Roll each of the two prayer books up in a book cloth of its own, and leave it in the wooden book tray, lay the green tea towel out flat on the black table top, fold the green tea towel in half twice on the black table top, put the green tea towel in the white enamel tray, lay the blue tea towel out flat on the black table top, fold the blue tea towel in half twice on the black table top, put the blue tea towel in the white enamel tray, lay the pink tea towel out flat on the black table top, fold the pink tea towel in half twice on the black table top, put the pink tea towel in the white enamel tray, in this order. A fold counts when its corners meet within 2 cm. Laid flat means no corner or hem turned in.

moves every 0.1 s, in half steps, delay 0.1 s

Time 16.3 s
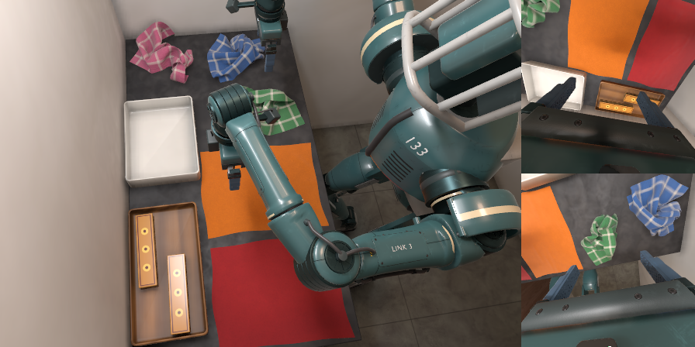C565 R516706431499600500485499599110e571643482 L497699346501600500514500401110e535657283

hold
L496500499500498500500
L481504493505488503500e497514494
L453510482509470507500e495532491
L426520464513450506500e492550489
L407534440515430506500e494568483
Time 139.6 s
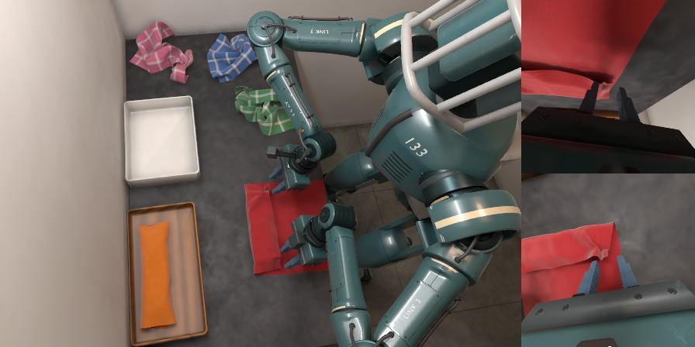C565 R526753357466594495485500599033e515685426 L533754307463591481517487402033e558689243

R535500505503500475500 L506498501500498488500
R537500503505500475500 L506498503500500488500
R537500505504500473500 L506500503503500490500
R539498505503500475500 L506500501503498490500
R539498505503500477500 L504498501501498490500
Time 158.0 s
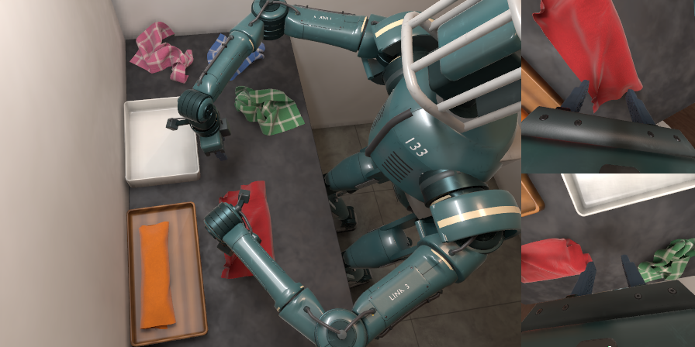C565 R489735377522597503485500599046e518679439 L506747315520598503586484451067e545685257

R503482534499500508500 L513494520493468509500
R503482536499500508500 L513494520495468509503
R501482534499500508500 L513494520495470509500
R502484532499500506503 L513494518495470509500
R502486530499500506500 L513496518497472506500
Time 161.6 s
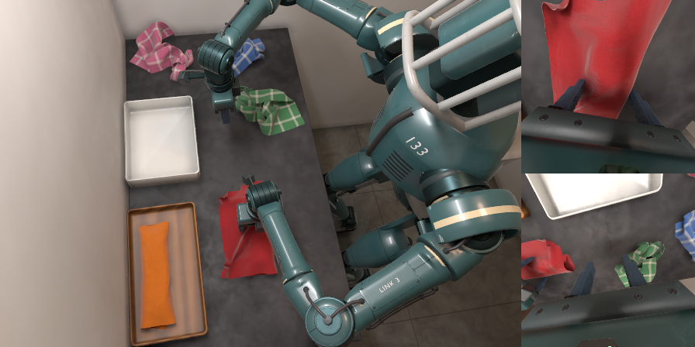C565 R490725397506600501485500599049e528675459 L515764331502600500599498514080e544694263

L500500500500500500460
L500500500500500500460
L500500500500500500460
L500500500500500500490
L500500500500500500490
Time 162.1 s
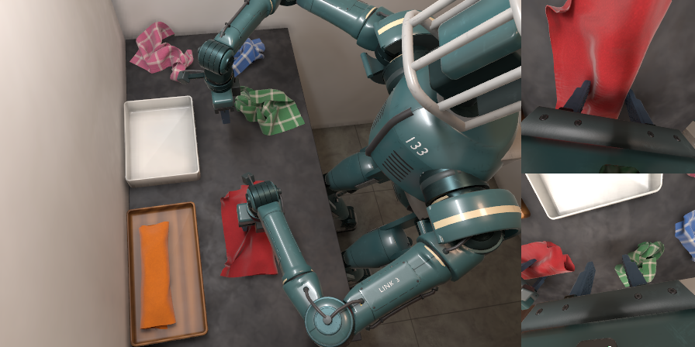C565 R490725397506600501485500599049e528675459 L515764331502600500599498514049e544694263

L500500500500500500490
L500500500500500500490
L500500500500500500490
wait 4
L500496498
L498490498
L496482499
L494480499
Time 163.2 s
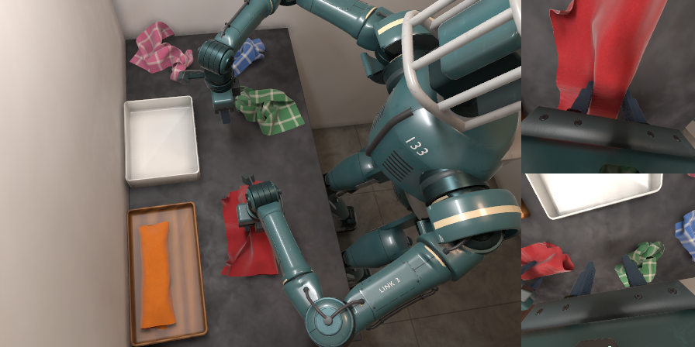C565 R490725397506600501485500599049e528675459 L515762331502600500599498514048e544693262

L494478497
L493478495
L493482495
L491486495
L489488491
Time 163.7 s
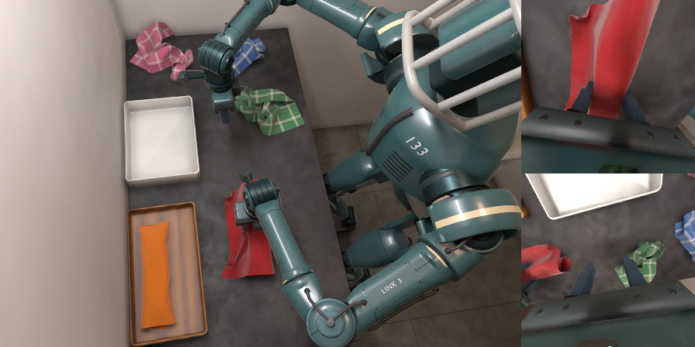C565 R490725397506600501485500599049e528675459 L513757330502600500599498514048e543691262

L488488487
L485490482
L483490478
L480492474
L478492471
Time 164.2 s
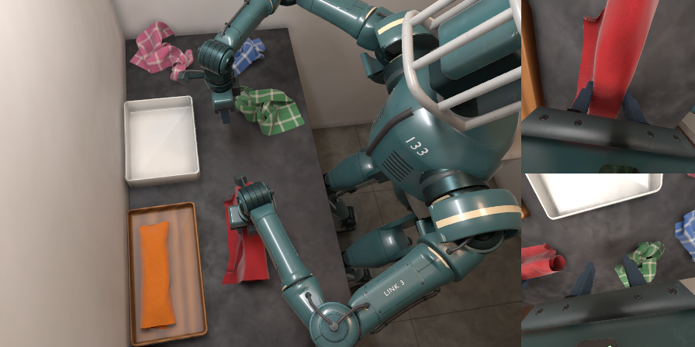C565 R490725397506600501485500599049e528675459 L509755324501600500599499514048e545689259

L476492469
L476494469
L474494471498498502500
L472494472
L472496474
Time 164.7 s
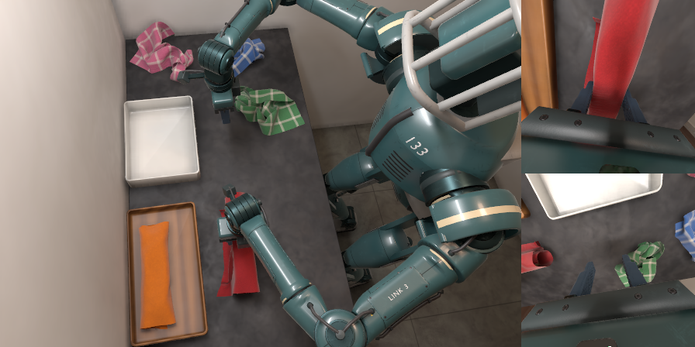C565 R490725397506600501485500599049e528675459 L502753317501600500599499515048e546687257

L472498476
L471498480
L470498484500500502500
L466500485
L463500483
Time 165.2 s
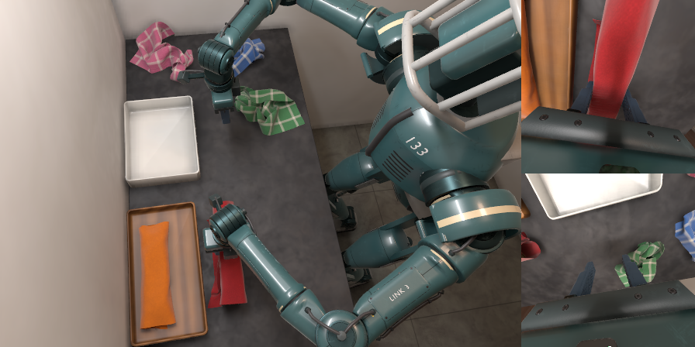C565 R490725397506600501485500599049e528675459 L493753311500600500599500515048e545687257

L463500483
L464500485498500502500
L464502487
L464502487
L466500490
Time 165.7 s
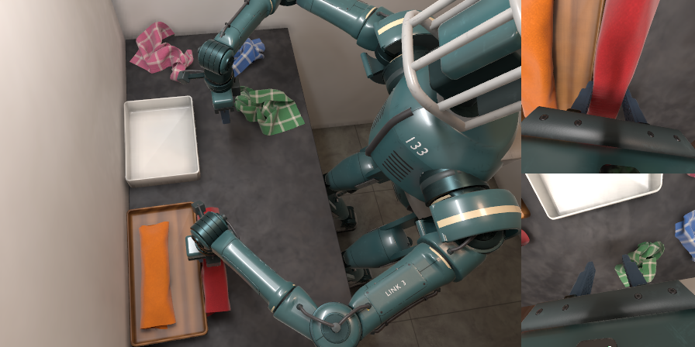C565 R490725397506600501485500599049e528675459 L483754307499600499599501515048e543687261

L469500492
L469500494
L471502496
L471502496
L471502496
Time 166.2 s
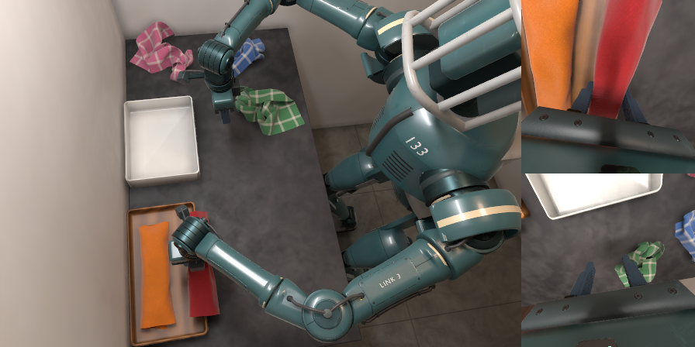C565 R490725397506600501485500599049e528675459 L476754305499600499599501515048e540688267

L471500496
L473500496
L477502497
L480502499
L484500498
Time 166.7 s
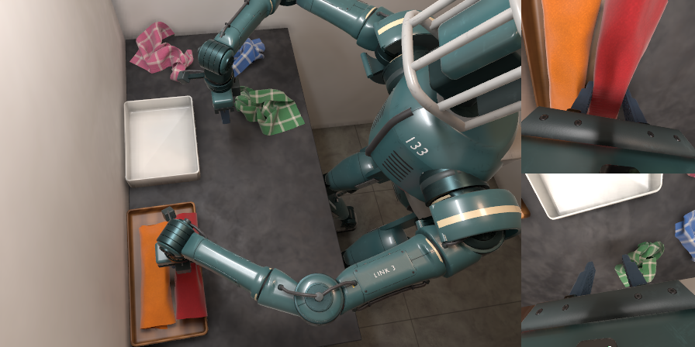C565 R490725397506600501485500599049e528675459 L468755304499600499599501515048e537688274

L488498498
hold
hold
L500500500
hold
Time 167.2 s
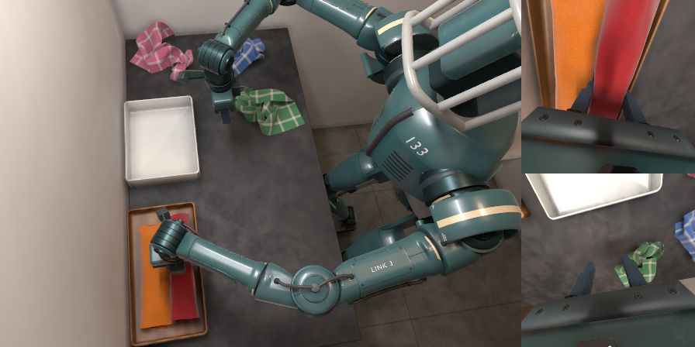C565 R490725397506600501485500599049e528675459 L466755304498600499599502515048e536688276

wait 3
L498502500
L498504500500502500500
L498506500
L496508499
L496510499
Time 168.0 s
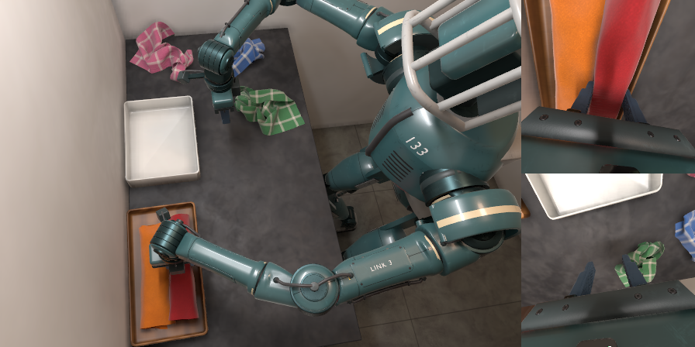C565 R490725397506600501485500599049e528675459 L466756304498600499599502515048e536689277

L498508500
L498508500
L498506500502500500500
L498506500
L500506500
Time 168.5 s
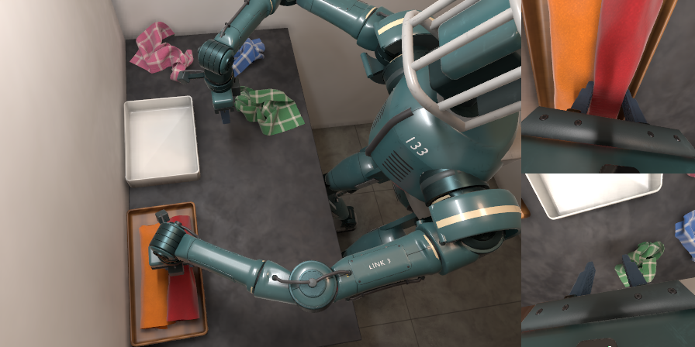C565 R490725397506600501485500599049e528675459 L465758304499600500599501515048e536690279

L500506500
L500506498
L500506500
L500506500
L500506500
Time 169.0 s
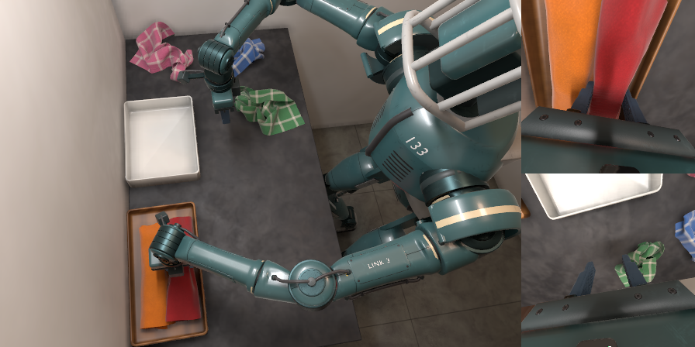C565 R490725397506600501485500599049e528675459 L465760304499600500599501515048e536691279

L500506500
L500508500
L500508500
L500506500
L500504500
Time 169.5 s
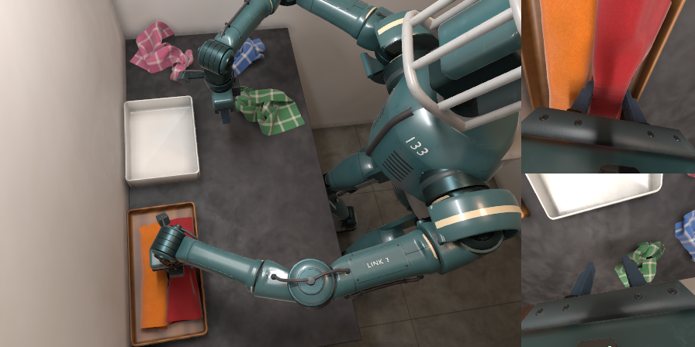C565 R490725397506600501485500599049e528675459 L465762303499600500599501515048e536692280

hold
L500500500
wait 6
L500500500
L500500500500500500513
hold
hold
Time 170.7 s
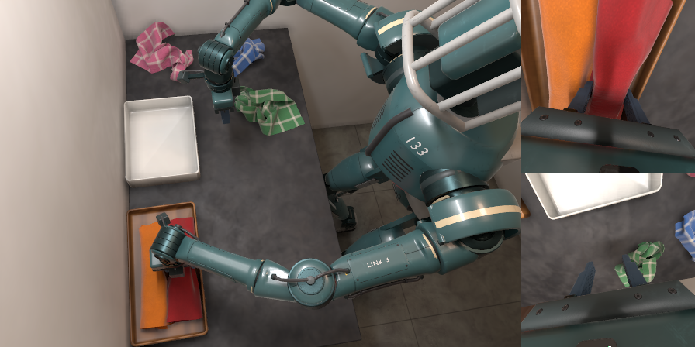C565 R490725397506600501485500599049e528675459 L465762303499600500599501515061e536692280

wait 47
L500498500
L500492500
L500484500
L500476500
L500468500498500500500
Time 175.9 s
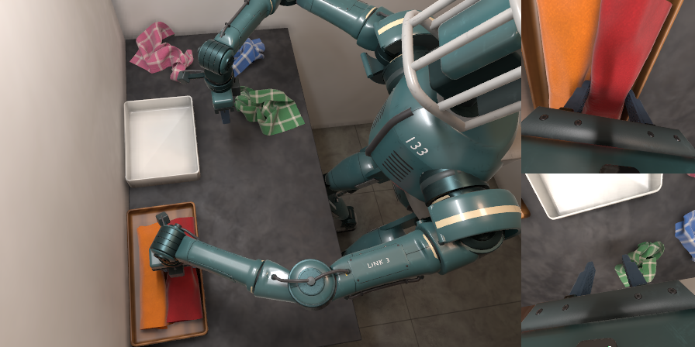C565 R490725397506600501485500599049e528675459 L465760304499600500599501515061e536690279

L502462500
L502460500
L502462500
L502466502
L506472501500502500500
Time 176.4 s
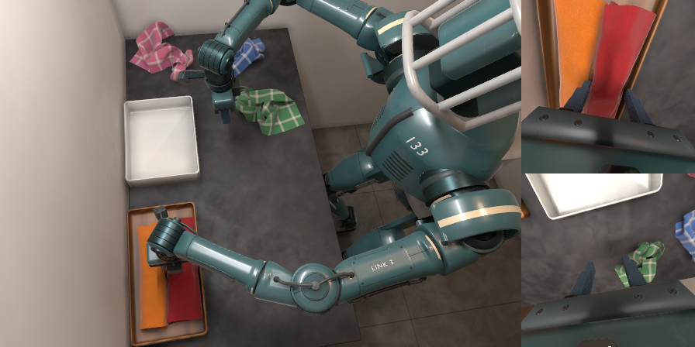C565 R490725397506600501485500599049e528675459 L465750304498600499599502514061e536685276

L510474501500504500500
L518476502500506500500
L527474502500508500500
L533474504500512500500
L537476505500514500497
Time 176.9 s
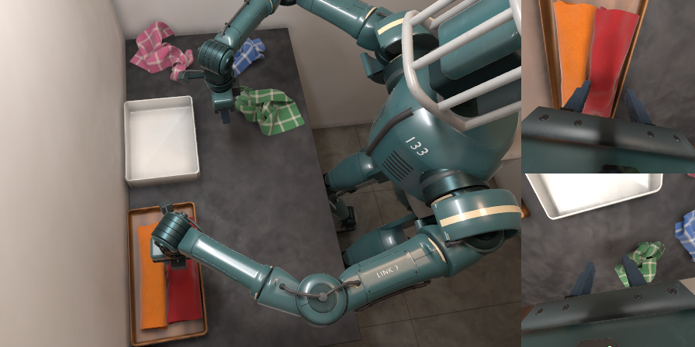C565 R490725397506600501485500599049e528675459 L470743304498600499600502509061e538682269

L543478504500516498500
L547476504500516498500
L549476505500518498500
L551478507500520498497
L553480507500520498500
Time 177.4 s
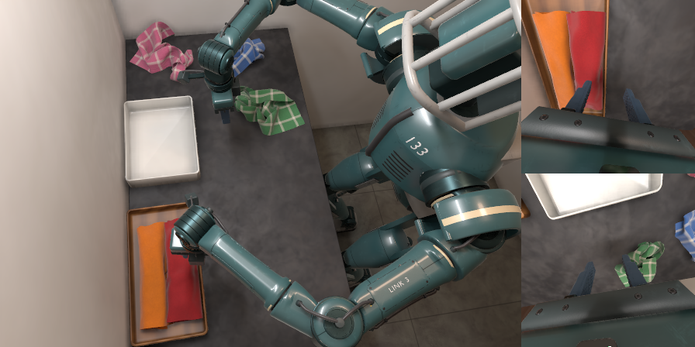C565 R490725397506600501485500599049e528675459 L483736306499600499600501493055e544679259

L551480505500520500500
L551482505500518500500
L549484505500518498497
L547484506502518498500
L543486506502516498500
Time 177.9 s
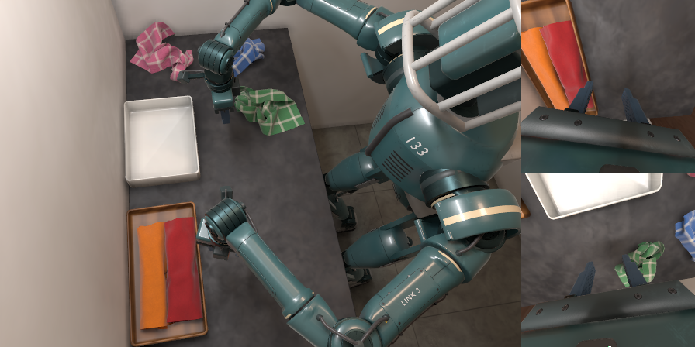C565 R490725397506600501485500599049e528675459 L497731307499600499597501475052e549677251

L537488505500514498500
L531488504500512498500
L525490503500510498500
L518494502500506500497
L510496501
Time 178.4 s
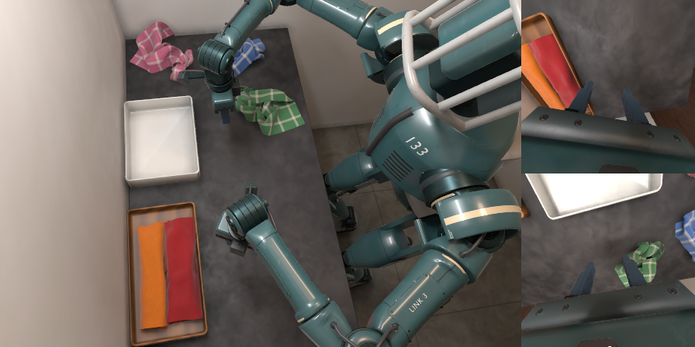C565 R490725397506600501485500599049e528675459 L506728308500600500593500464052e552676248

hold
L500500500
hold
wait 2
R502504514500500498497
R502508528499500496495
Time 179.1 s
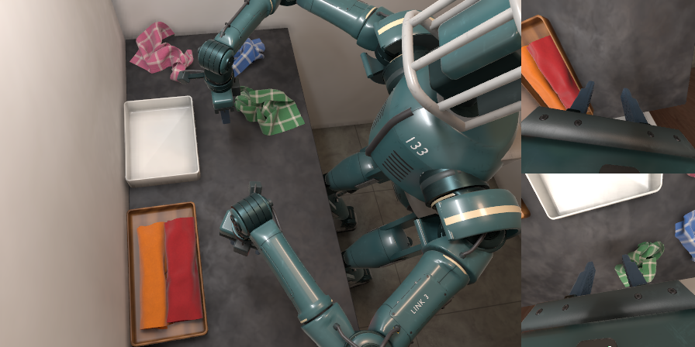C565 R490725397506600501485500599049e528675459 L506728308500600500593500464049e552676248

R503510540501500494500
R505512548501500494495
R503514554501500494500
R504514560501500492495
R504516562501500492500
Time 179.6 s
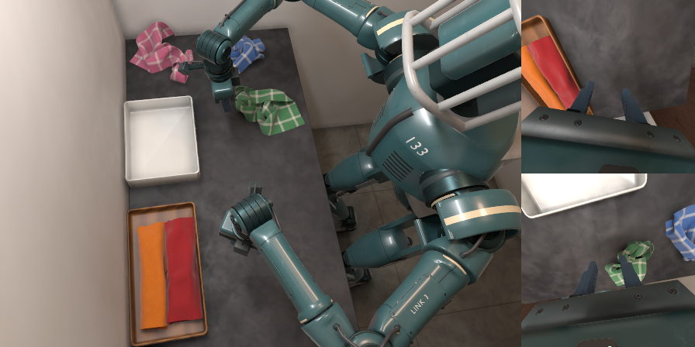C565 R491729409512599502485500599035e534677466 L506728308500600500593500464049e552676248

R505518564501500492496
R504518562503500492500
R506518560503500492497
R506520556501500492500
R507520550501500492500
